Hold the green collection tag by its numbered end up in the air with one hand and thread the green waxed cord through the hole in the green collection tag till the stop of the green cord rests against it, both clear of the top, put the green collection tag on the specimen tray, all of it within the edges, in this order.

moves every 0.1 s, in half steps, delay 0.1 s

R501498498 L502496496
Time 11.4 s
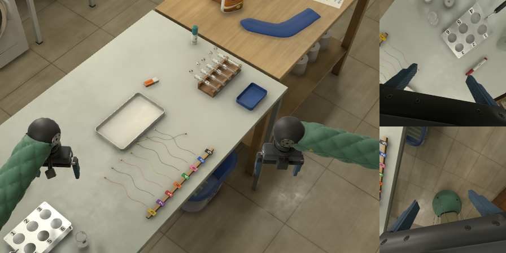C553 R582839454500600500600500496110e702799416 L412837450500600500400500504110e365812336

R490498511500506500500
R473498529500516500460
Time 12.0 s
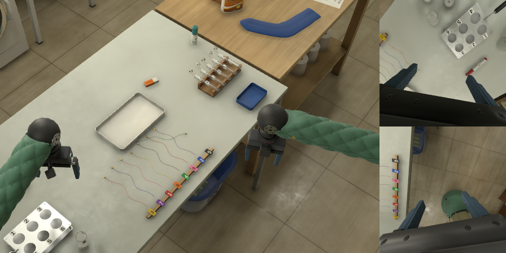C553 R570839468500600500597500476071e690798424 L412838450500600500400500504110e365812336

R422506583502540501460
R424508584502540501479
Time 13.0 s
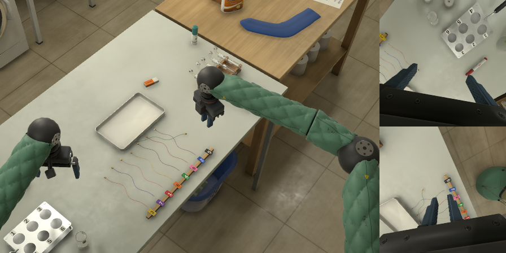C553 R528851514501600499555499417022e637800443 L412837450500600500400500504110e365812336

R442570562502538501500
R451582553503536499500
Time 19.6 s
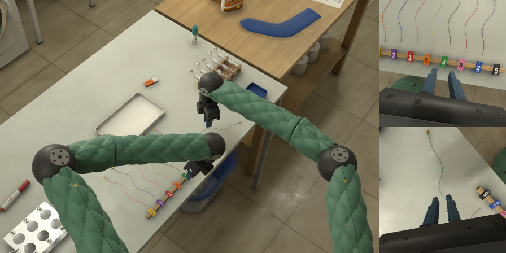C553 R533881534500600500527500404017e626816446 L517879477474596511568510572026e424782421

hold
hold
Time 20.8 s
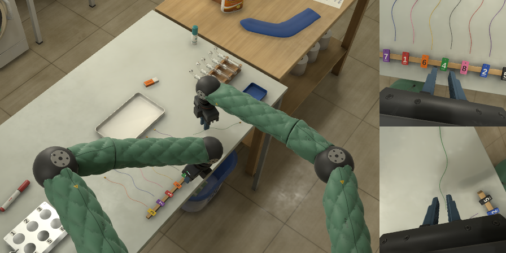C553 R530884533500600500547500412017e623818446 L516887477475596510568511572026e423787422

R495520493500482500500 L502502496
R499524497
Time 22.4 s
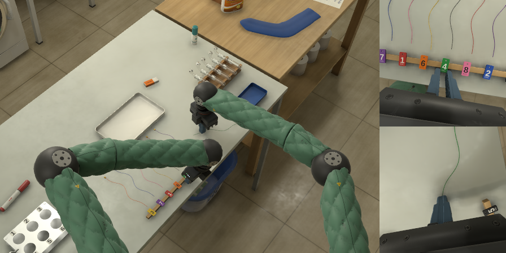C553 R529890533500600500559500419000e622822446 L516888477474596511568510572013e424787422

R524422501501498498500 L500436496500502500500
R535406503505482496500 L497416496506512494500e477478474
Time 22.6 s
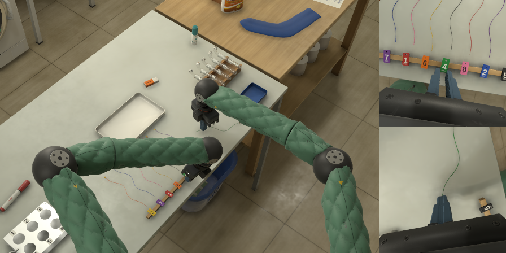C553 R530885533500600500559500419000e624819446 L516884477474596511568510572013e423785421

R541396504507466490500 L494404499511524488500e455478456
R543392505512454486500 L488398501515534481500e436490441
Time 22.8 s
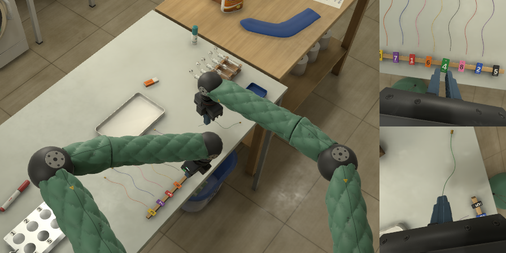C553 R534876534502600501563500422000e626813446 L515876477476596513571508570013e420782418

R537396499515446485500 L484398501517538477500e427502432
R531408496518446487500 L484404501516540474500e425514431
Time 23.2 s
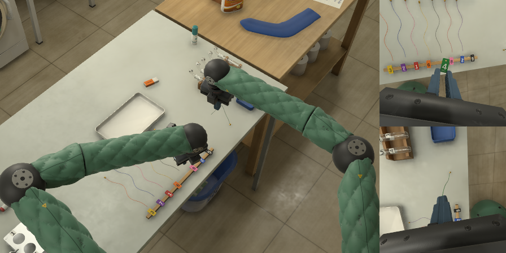C553 R542854534509599515587499451000e634799444 L512854477498596528587488548013e404780402

R510424481520444492500 L486418497510540472500e441536440
R501426476521444495500 L487422495509540471500
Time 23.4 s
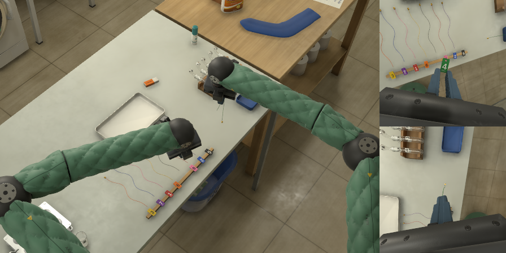C553 R543845533508597523596499470000e640794442 L510845477512594531591477533013e396783394

R494430469522446498500 L486426493507540470500
R486434463521446500500 L487432491504540471500
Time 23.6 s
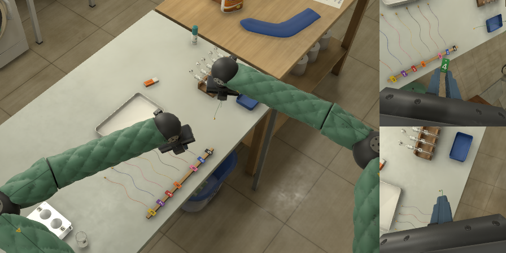C553 R543837531504594532600498492000e646789440 L508837477527591531592466518013e390786387

R478432457521444502500 L488436489501540469500
R469438452520444506500 L492442489498540470500e484532487
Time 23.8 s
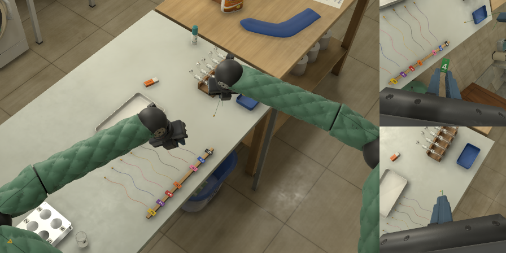C553 R542830527497591540599497512000e651786438 L506829476542587528590456504013e385791382

R461440445520444509500 L493446487497540471500
R452442436519444510500 L497452485494540472500
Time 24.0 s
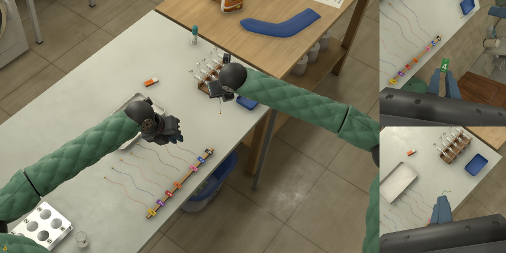C553 R538824522487588546595497532000e657785436 L505823475555581520584446491013e383794379

R444444430519444512500 L499460481492540473500
R435446422516444513500 L501468480492538473500
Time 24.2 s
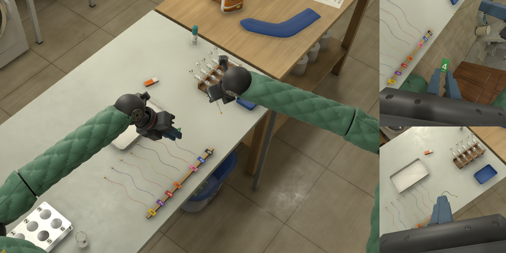C553 R533818516474584548586497551000e661785435 L504818474565576510576438481013e382797379

R428452417515446515500 L506476480491536475500
R427458416512450515500e493528510 L509488482490528481500e514538534
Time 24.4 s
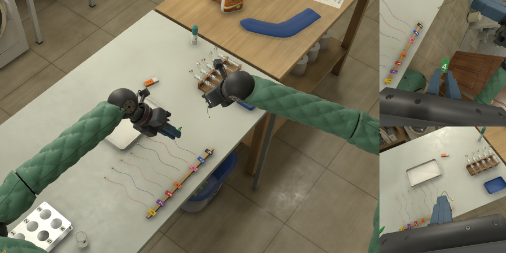C553 R526812508461579547574496568000e663787434 L504815472572569498566430473013e382800380

R434466424509458514500 L512496486492518489500e514540534
R439474432506472510500 L509498491497510494500e511530526
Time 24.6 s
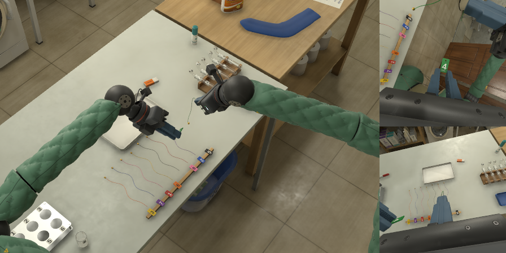C553 R518808499449575542560496580000e664788434 L505814470577563487557424468013e383804382

R449482442503486506500
R459488453
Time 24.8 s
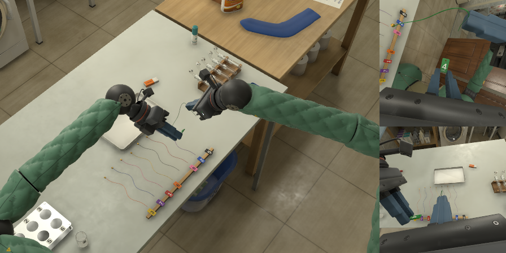C553 R511805492441572538550496586000e662789435 L505814470578561483554422467013e383807384

R469492464
R482496475
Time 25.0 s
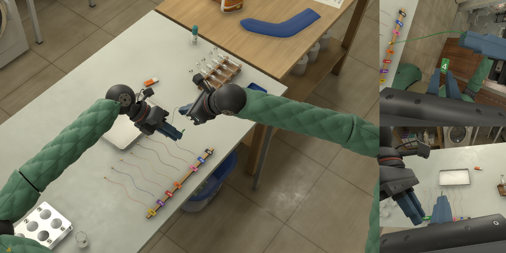C553 R506804487440571537548496587000e659788436 L505814470578560483553422467013e383807384

R488498485
L504498497
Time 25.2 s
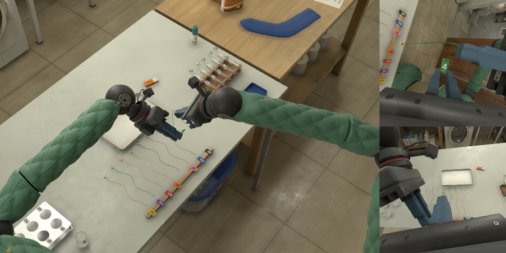C553 R503804484440571537548496587000e658787436 L505814470578560483553422467013e383807384

R500498496
hold
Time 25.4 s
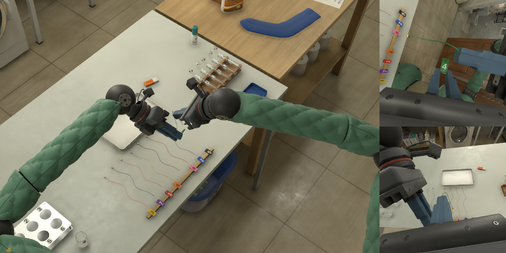C553 R502804484440571537548496587000e657787436 L506814470578560483553422467013e383807384

hold
hold
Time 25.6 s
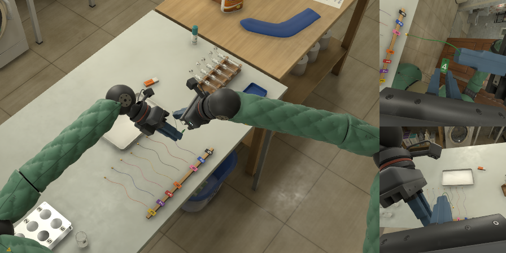C553 R502804484440571537548496587000e657787436 L505814470578560483553422467013e383807384

hold
hold
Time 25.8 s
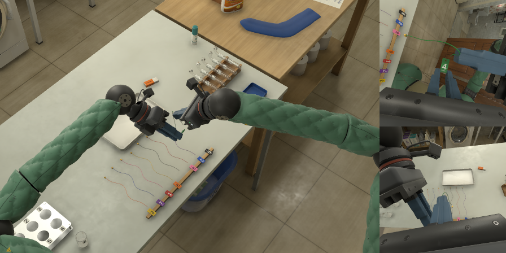C553 R502804484440571537548496587000e657787436 L505814469578560483553422467013e383807384

L504498497
hold
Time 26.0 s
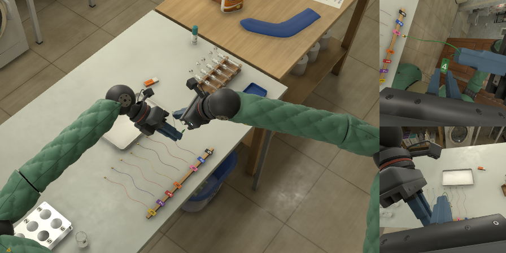C553 R502804484440571537548496587000e657787436 L505814469578560483553422467013e383807384

hold
hold
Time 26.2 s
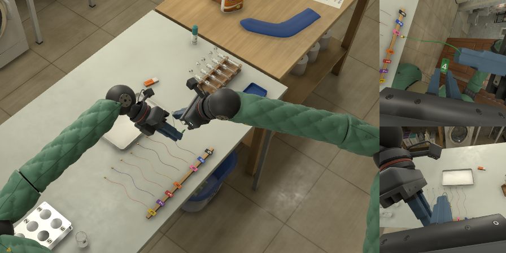C553 R502804484440571537548496587000e657787436 L506814469578560483553422467013e383807384

hold
hold
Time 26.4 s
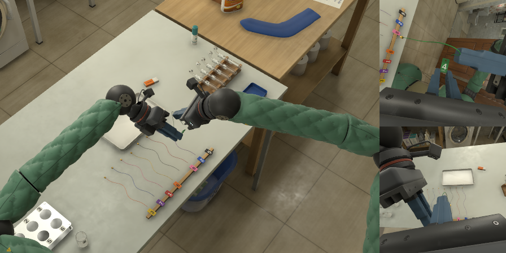C553 R502804484440571537548496587000e657787436 L506814469578561483553422467013e383807384

hold
hold
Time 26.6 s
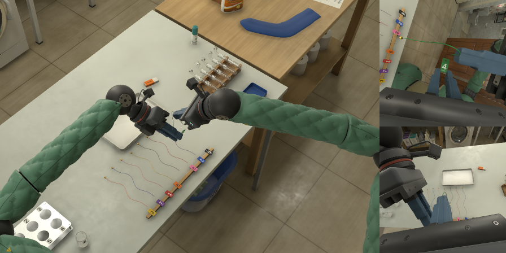C553 R502804484440571537548496587000e657787436 L506814469578560483553422467013e383807384

hold
hold
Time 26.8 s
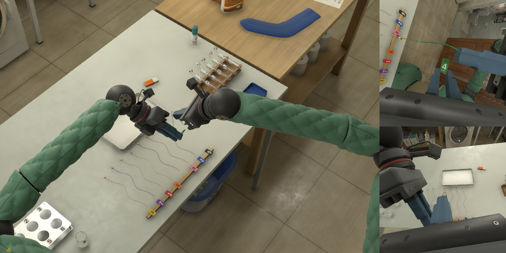C553 R502804484440571537548496587000e657787436 L506814469578561483553422467013e383807384

hold
hold
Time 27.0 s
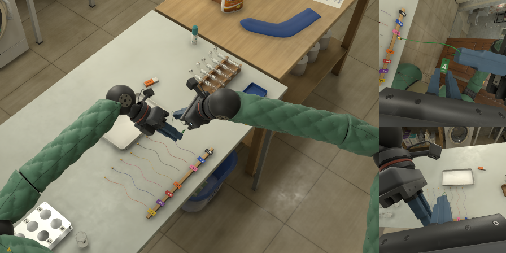C553 R502804484440571537548496587000e657787436 L506814469578561483553422467013e383807384

hold
hold
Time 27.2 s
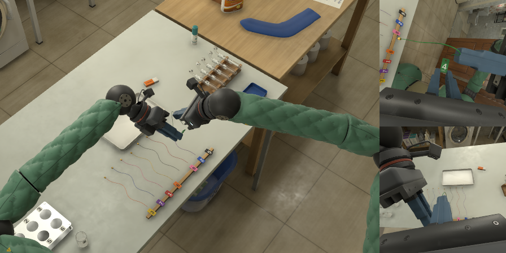C553 R502804484440571537548496587000e657787436 L506814469578561483553422467013e383807384

hold
hold
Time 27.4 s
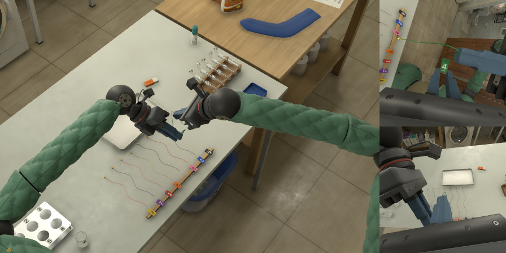C553 R502804484440571537548496587000e657787436 L506814469578560483553422467013e383807384

hold
hold
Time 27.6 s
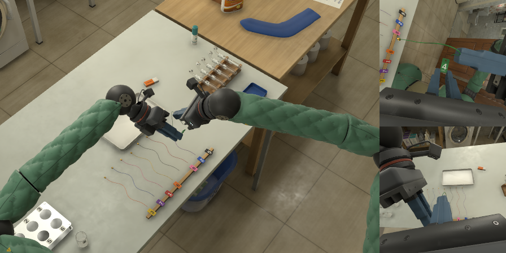C553 R502804484440571537548496587000e657787436 L506814469578560483553422467013e383807384

hold
hold
